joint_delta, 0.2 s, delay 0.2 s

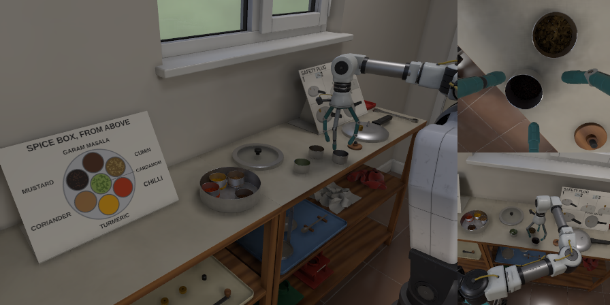R joints 92 69 -85 87 -89 96 -93, 524 -412 72, -8 2 -100, 35 -94 -4, 80, tips 0 -46 199, 40 23 199, -40 24 199. Torso joints 277. Base. Camera -110 709 656, 66 -59 -46, -66 -75 0

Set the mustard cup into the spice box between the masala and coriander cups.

R472500490499492463498499t500501500i499500500m501499500 B500500500
